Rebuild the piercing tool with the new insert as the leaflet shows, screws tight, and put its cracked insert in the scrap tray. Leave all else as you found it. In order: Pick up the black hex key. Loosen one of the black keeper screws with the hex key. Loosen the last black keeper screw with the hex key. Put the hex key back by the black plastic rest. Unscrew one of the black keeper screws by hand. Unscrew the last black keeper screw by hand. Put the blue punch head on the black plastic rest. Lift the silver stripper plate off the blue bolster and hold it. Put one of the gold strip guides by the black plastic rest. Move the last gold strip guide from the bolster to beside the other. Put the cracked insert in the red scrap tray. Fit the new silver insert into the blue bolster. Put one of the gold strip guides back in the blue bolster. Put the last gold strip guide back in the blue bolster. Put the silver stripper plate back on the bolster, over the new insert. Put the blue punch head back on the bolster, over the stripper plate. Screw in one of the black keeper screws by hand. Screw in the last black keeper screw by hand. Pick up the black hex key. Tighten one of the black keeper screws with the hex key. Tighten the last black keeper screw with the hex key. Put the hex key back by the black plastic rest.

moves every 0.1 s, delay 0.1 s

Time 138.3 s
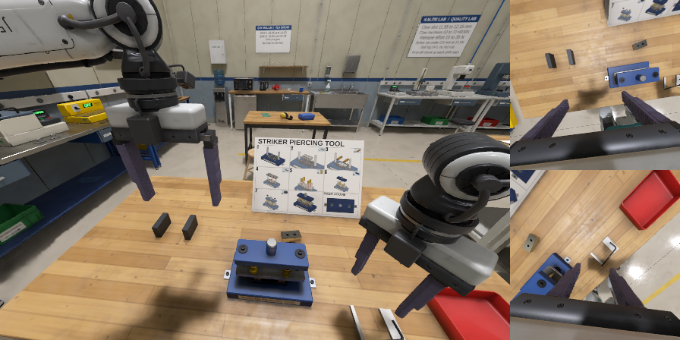C531 R558599287500600500532500405048e620514249 L463557316500600500599500487128e396503283

R511543479500530500500e514524492
R510542482500525500500e513530495
R506534490500516500500e509526499
R503523496500507500500e504519502
R501512499e502511502
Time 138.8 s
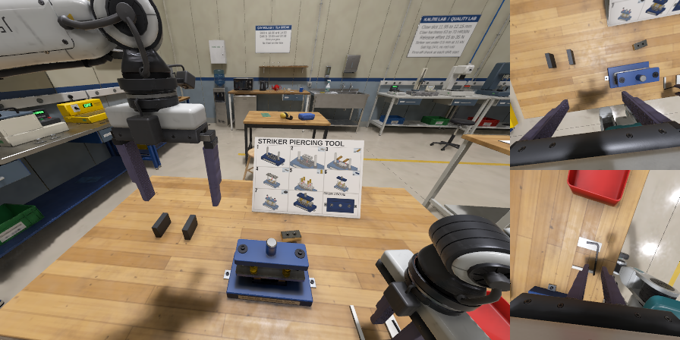C531 R561617280500600500501500400030e625527247 L463557316500600500599500488128e396503283

R500505500
R500502500
R500502500
hold
hold
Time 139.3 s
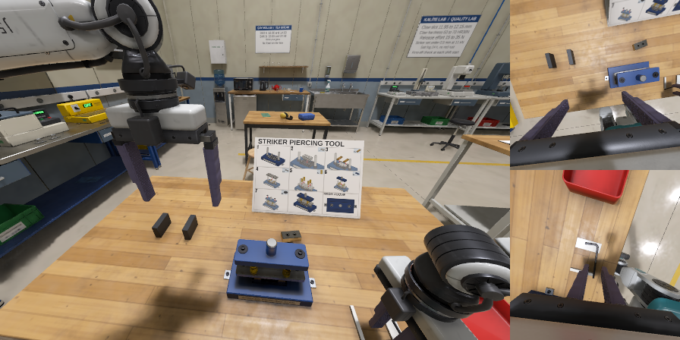C531 R561618280500600500501500400030e625528247 L463557316500600500599500488128e396503283

hold
R500509500500500500497
R500518500500499500500
R500519500
R500514500
R500508500
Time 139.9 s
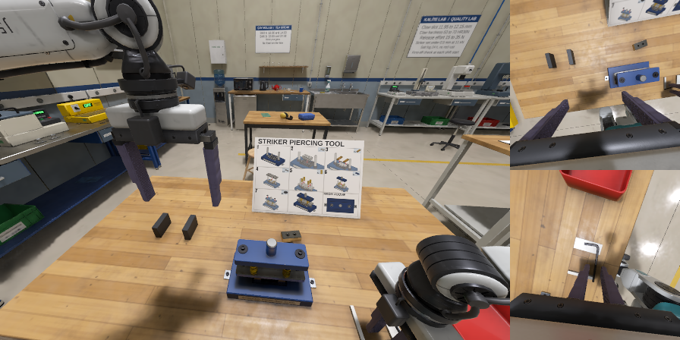C531 R561625280500600500502500400027e625531250 L463557316500600500599500488128e396503283

hold
hold
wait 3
R500500500500500500473 L500500500500500500460
L500500500500500500460
L500500500500500500460
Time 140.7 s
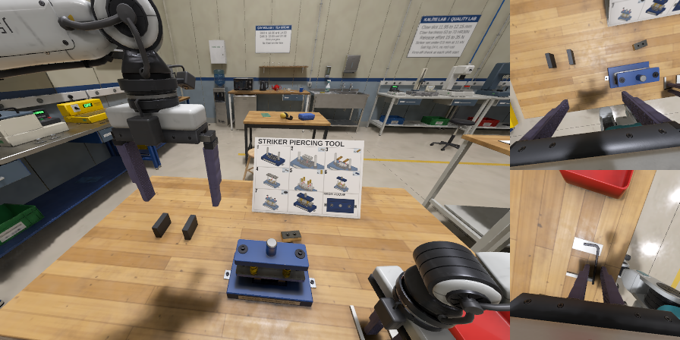C531 R561626280500600500502500400012e625532250 L463557316500600500599500488126e396503283

hold
L500500500500500500460
L500500500500500500460
L500500500500500500460
L500500500500500500460
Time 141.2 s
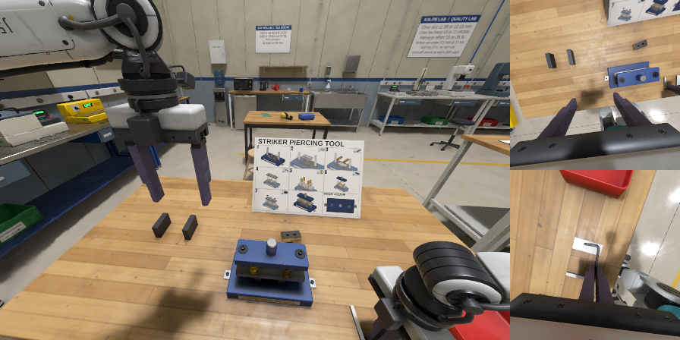C531 R561626280500600500502500400004e625532250 L463557316500600500599500488060e396503283

L500500500500500500460
L500500500500500500479
hold
hold
R500492500
